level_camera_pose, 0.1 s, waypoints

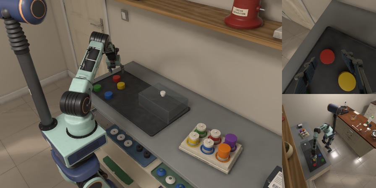R -229 961 1630, 3 86 51, 100 1 -6, 75. Base. Camera 1865, -3 59 81, 100 5 0
R443740657503586551600501494075 B500500500

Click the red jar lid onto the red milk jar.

R440741661502585552600500496075
